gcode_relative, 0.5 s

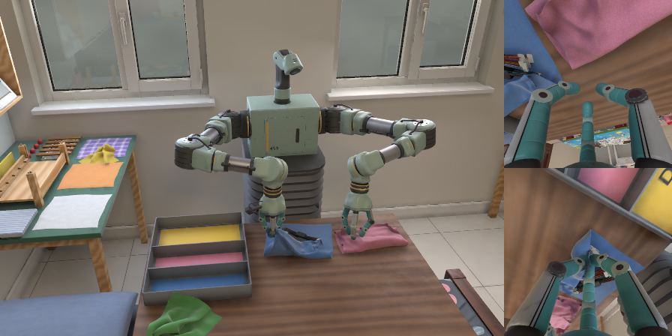R 470 -101 104, 0 -1 -100, -100 8 0, 0, tips 0 -6 148, 7 5 148, -7 6 148. L 503 179 95, 23 -7 -97, -3 100 -8, 29, tips 0 22 146, 19 -11 147, -20 -12 146. Base. Camera 1643 -267 973, -88 8 -47, 10 100 -2

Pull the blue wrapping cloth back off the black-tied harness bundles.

T1 G91 G1 X45.1 Y-6.0 Z-5.3 A0.4 B-0.7 C-6.9 S35.5
T2 G91 G1 X0.0 Y0.0 Z0.0 A0.0 B0.0 C0.0 S29.7
